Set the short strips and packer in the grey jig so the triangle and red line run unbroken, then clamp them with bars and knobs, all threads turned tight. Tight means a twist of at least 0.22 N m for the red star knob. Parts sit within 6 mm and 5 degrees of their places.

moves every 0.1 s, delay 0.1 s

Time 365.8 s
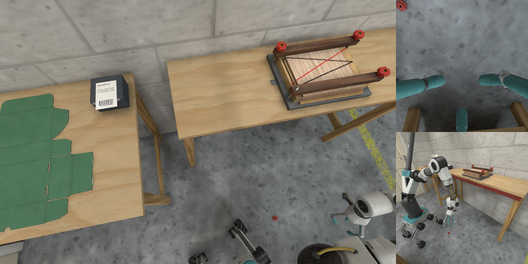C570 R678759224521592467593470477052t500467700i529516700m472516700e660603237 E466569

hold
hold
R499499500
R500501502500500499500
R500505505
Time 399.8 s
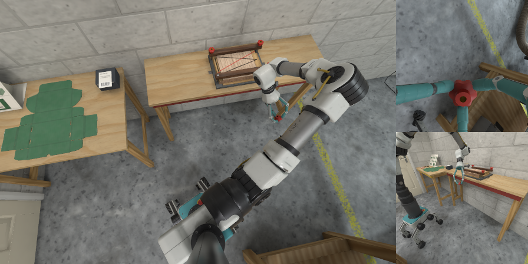C570 R608733359549580466535445424029t500481698i518512698m480512699e596612324 E466569

R490445490497506496500t499533487e480471491
R491453490498505496500t499533487m555470464e483475492
R492461490498505497500t499533487e486481493
R493470491498504498500t499533487e489486495
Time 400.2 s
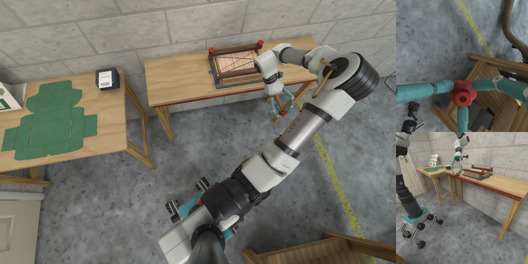C570 R605711355551575459526441424029t500481698i518512698m480512698e588597318 E466569

R495479493499503498500t499534487
R497487495t499533487
Rt499533487
Rt499533487
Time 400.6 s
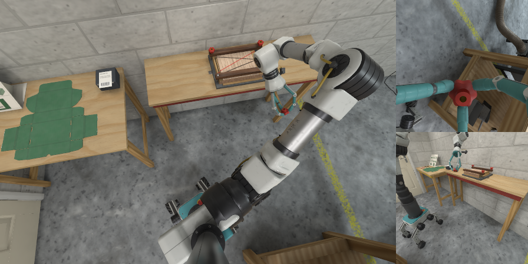C570 R603704353551574457522440424029t500481698i518512698m480512698e586593317 E466569

R500498499t499533487i449476471
Rt499533487
Rt499533487
Rt499533487
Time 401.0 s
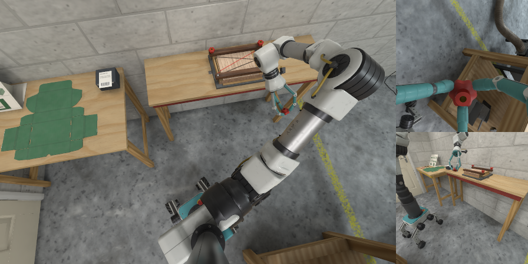C570 R603704353551574456522439424029t500481698i518512698m480512698e586593317 E466569

Rt499533487 B504495500
Rt499533487 B511486500
Rt499533487 B518475500
Rt499533487 B524465500
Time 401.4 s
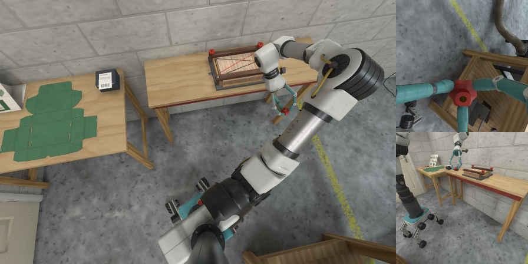C569 R605703355552574457522440423029t500481698i518512698m480512698e588594318 E466569

Rt499533487 B530457499
Rt499533487 B534452499
Rt499533487 B537450499
Rt499533487 B538449500
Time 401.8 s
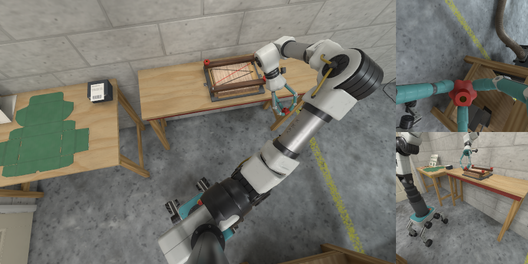C570 R605704355551574456522439424029t500481698i518512698m480512698e587594318 E466569

Rt499533487 B538449500
R497496497500500500500t499533487 B536451500
Rt499533487 B533454499
Rt499533487 B529460499
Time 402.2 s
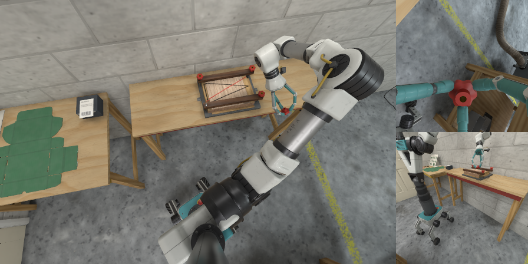C570 R603704353551574456522439424029t500481698i518512698m480512698e585594316 E466569

Rt499533487 B524467500
Rt499533487 B517476500
Rt499533487 B510486500
R498497495t499533487
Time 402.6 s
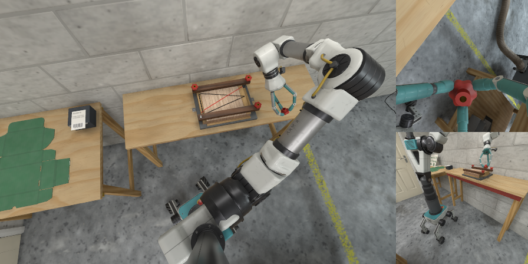C570 R601704352551574456523439424029t500481698i518512698m480512698e583593314 E466569

Rt499533487
Rt499533487
Rt499533487
Rt499533487
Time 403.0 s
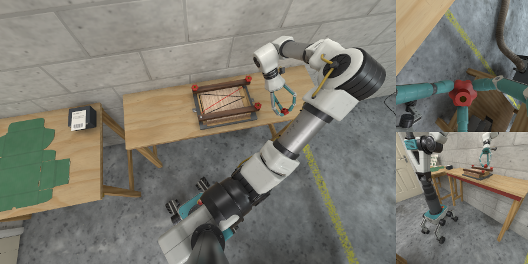C570 R602703353551574456522439424029t500481698i518512698m480512698e585593316 E466569

Rt499533487
Rt499533487
Rt499533487
Rt499533487i449477471
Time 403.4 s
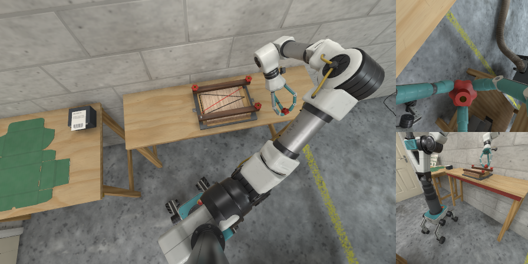C570 R603704353551574456522439424029t500481698i518512698m480512698e586594317 E466569

Rt499533487
Rt499533487
Rt499533488
Rt499533488m556470464
R501499502505500502500t499533487e516507494
R504501508512500505500t499533487e530509482
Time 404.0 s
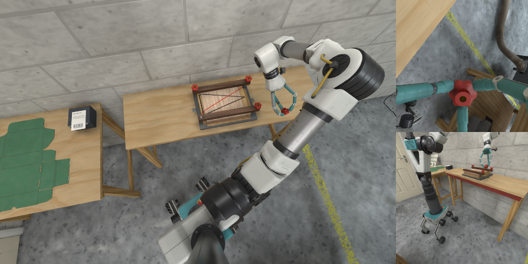C570 R603704353551574456522439424029t500481698i518512698m480512698e587594316 E466569

R506503513518500507500t499533487e536508473
R507504515521500508500t499533488e532505470
R506504515522500508500t499533488e527502470
R506503515522500509500t499533488e525502469
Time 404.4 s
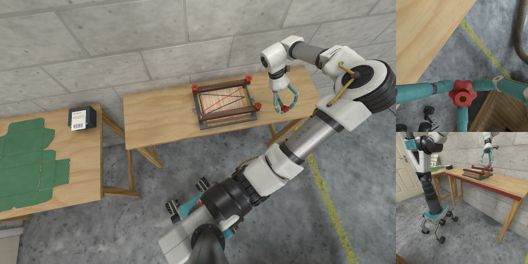C570 R605706358545584470526456414029t500481698i518512698m480512698e595595308 E466569

R507504515521500509500t499533487
R507504515521500509500t499533487
R507505515521501508500t499533487
R506505515522501508500t499533487i449477472
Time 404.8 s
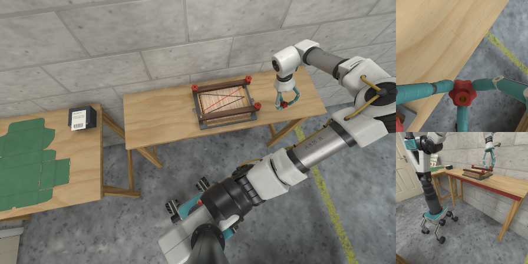C570 R606709366536593493529482406029t500481698i518512698m480512698e604595297 E466569

R507505515522500508500t499533487
R506506515522500509500t499533488
R507506515521500509500t499533488
R506506515521500509500t499533487
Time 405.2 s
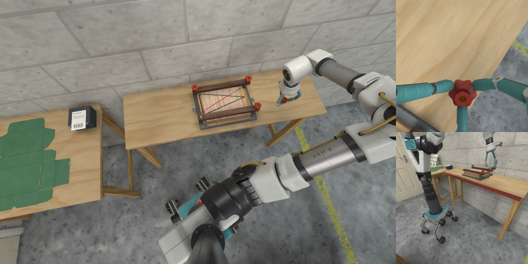C570 R608711374526595518529510405029t500481698i518512698m480512698e610597285 E466569

R507506515521500508500t499533487
R506507515522500508500t499533487
R506507515522500508500t499533488
R506508515521500508500t499533488
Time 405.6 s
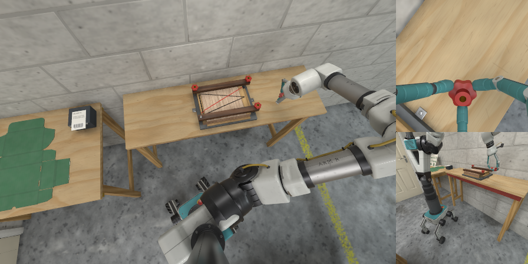C570 R610714383516588545526540412029t500481698i518512698m480512698e617603275 E466569

R507508515521500508500t499533487
R507508516521501509500t499533487
R506508515521501509500t499533488e518530491
R505508514520500508500t499533488
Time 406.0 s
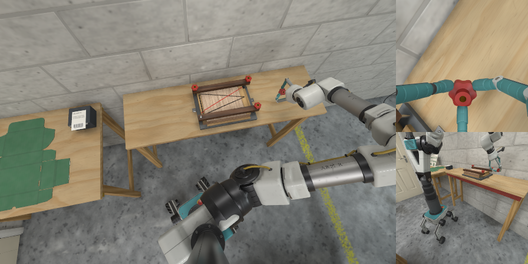C570 R612716389509577564521561424029t500481698i518512698m480512698e620607272 E466569

R504509514520500508500t499533488
R504509515520500507500t498533487
R504509516520500507500t498533487
R504508517520500507500t498533488
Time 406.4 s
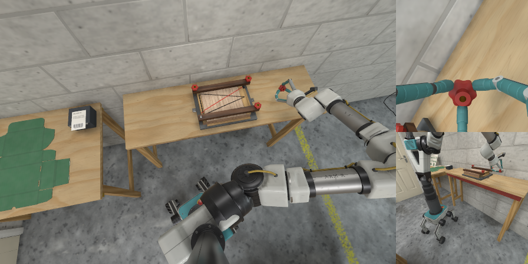C570 R614719397501557582513582444029t500481698i518512698m480512698e632635260 E466569

R505508517520500508500t498533488
R505509517520501508500t498533487
R504509516519501507500t498533487
R501506511513500505500t498533487
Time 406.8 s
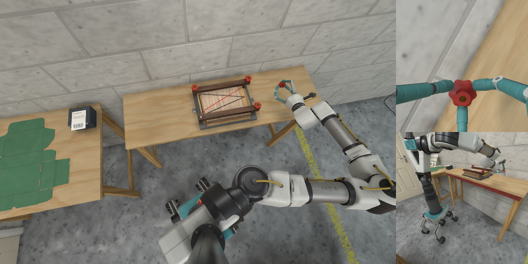C570 R616720403497538592505592462029t500481698i518512698m480512698e634658254 E466569

Rt498533487
Rt498533487
Rt498533487
Rt498533487
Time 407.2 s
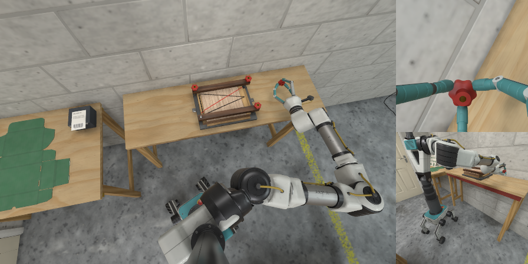C570 R616722406496527596501596473029t500481698i518512698m480512698e633672252 E466569

R499501500t498533487m556471463
R499510500t498533487
R499519500t498533487
R499525499t498533488
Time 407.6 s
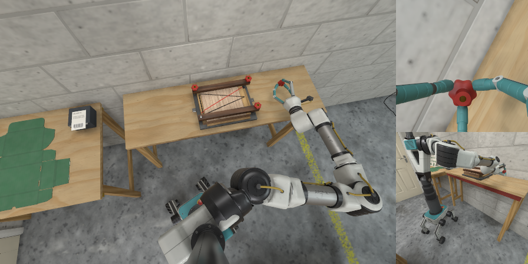C570 R616725406496527596501596473029t500481698i518512698m481512698e633675252 E466569

R499527499500501500500t498533487
R499528499t498533487
R498526500t498533487
R499520500t498533487
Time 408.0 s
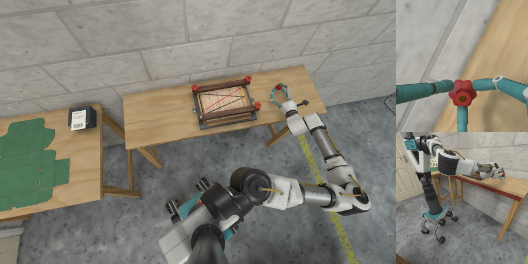C570 R616734406496527596501596473029t500481698i518512698m481512698e631682252 E466569

R499513500499500500500t498533487
R499508499t498533487
R499506499t498533487
Rt498533487
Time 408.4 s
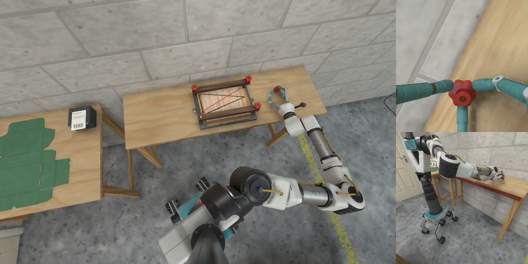C570 R616739406496528596501596472029t500481698i518512698m481512698e630686253 E466569

Rt498533487
R499499499t498533487
Rt498533487
Rt498533488
Rt499522493i465484485m539480480
Rt500505499i491496498m510495497
Rt500499500i501500500m500500501
Rt500499500i501501500m499500500
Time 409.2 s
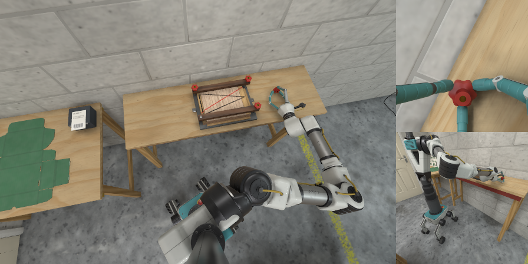C570 R616740406496528596501596472031t500480698i519512699m480512698e630686253 E466569

Rt500498500i501501500m499500500
Ri501501499m499501499
Rt500497499i502501499m498501499
Ri502501500
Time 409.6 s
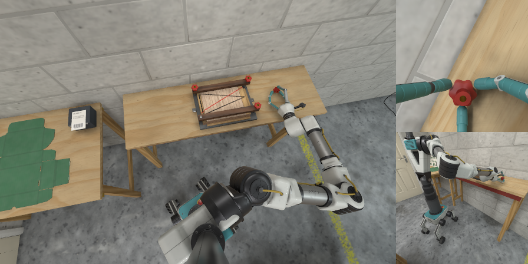C570 R616740406496528596501596472036t500478699i521514699m477514699e630686253 E466569

Rt500497500
Rt500497501i502500501m500500501
Rt500497501m500500501
hold
Rt500498501
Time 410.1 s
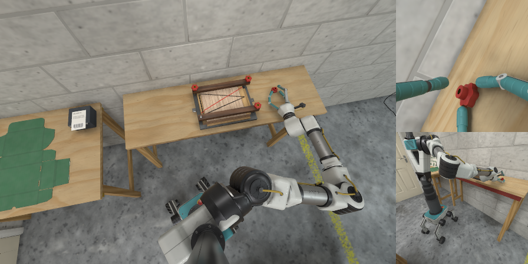C570 R616740406496528596501596472045t500471700i525514699m475514699e630686253 E466569

Ri501500500m499500500
R499498500
hold
hold
R499498499
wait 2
R500493495498500500500t500499500i502501500m499501500
R500487491495500499500
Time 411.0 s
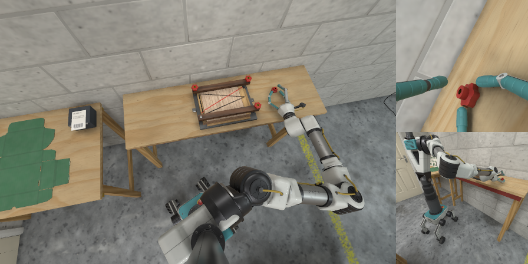C570 R616740406496528596501596472045t500471700i525514699m475514699e630686253 E466569

R500480492489500499500
R500478496484500499500e514427524
R498481501481500499500e510421536
R498485503482500498500e503424542
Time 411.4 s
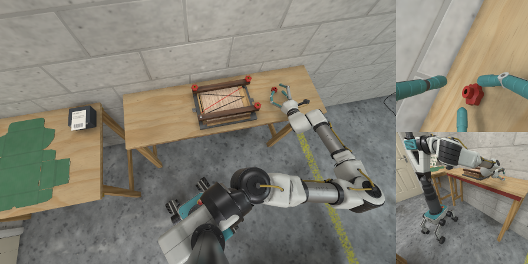C570 R617734404497541591502591459048t500470700i527515699m474515699e634670255 E466569

R497489504483499498500e497425545
R496492505484499498500e491432547
R497495506484499497500e490451542
R497497508483498497500e492474534
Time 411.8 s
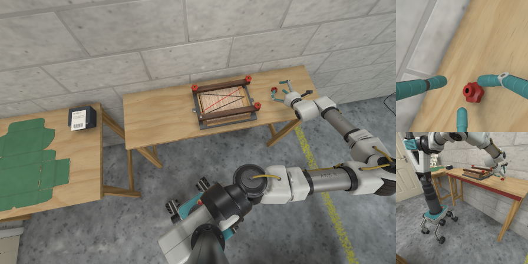C570 R617732405497562579505579438048t500470700i527515699m474515699e633640271 E466569

R496498508481497496500e495494528
R495498508479497497500e496504528
R496497509478497497500
R496496509477496497500
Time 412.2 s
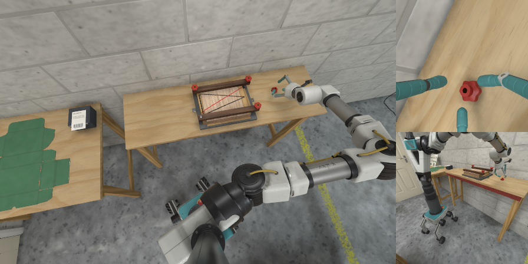C570 R616733407498579561510561421048t500470700i527515699m474515699e631638281 E466569

R496497509477496496500
R497497510478496497500
R497498510478496497500
R498499510477496497500
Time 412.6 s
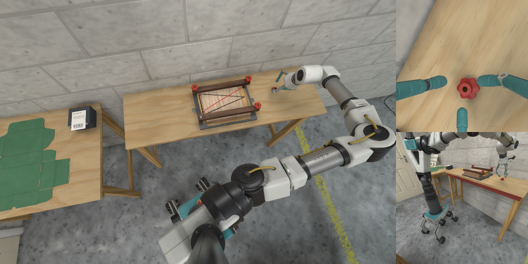C570 R615733409498592540516540410048t500470700i527515699m474515699e629640292 E466569

R497502508477497497500
R498505507477498498500
R499508504479499498500
R499508502482500499500
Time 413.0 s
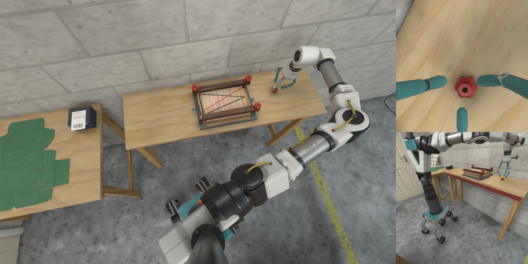C570 R615736410499600510521510403048t500470700i527515699m474515699e620651313 E466569

R499505499
R499501498495501499500
R500498497
hold
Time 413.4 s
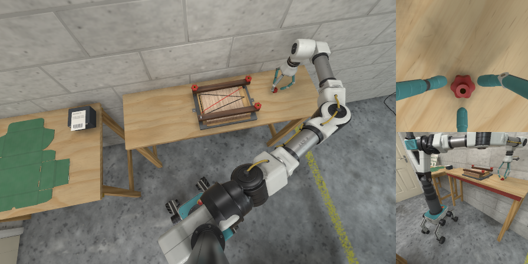C570 R615737409500600500520500402048t500470700i527515699m474515699e616656319 E466569

hold
R499503498
R499508497
R499511497
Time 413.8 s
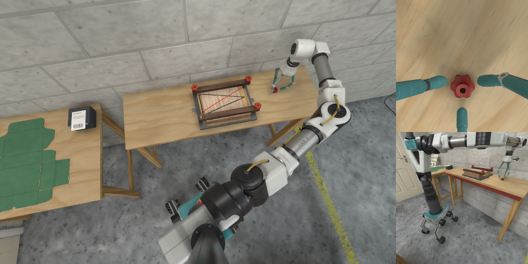C570 R614739409500600500520500402048t500470700i527515699m474515699e616656319 E466569

R499510497
R500509498
R499507498
R499504499
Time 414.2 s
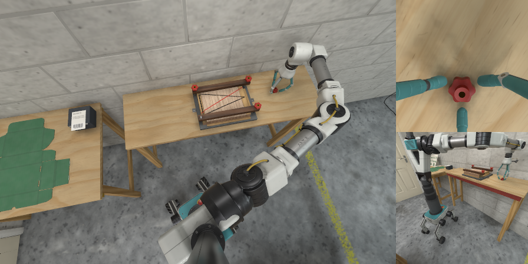C570 R614742409500600500520500402048t500470700i527515699m474515699e616656319 E466569

hold
R500499498
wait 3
Rt500503500i498499500m502499500
Rt500505500i496498500m504498500
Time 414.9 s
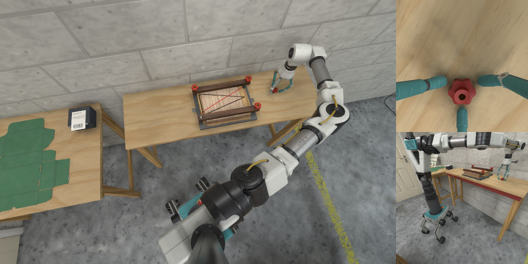C570 R614743409500600500520500402048t500470700i527515699m474515699e616657319 E466569

Rt500505500
Rt500505500i496498500m503498500
Rt500505500i496498500m503498500
Rt500505500i496498500m503498500
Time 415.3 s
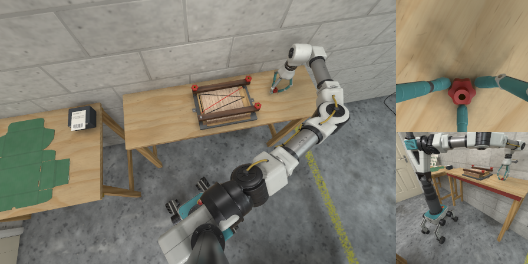C570 R614743409500600500520500402038t500476700i523513699m478513699e616657319 E466569

Rt500501500i501500500m503498500
Rt500516494i481488493m519489493
Rt500532487i461477482m538478482
Rt500535485i457475478m542475478
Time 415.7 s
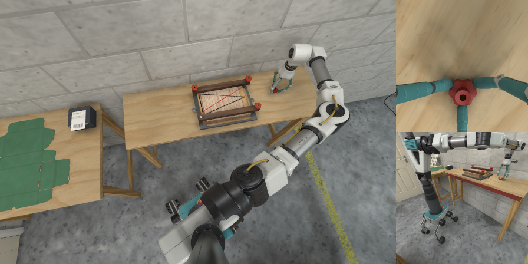C570 R614743409500600500520500402031t500480699i520512699m480512699e616657319 E466569

Rt500529488i462478481m538476481
Rt500528489i462478482
Rm538475481
hold
hold
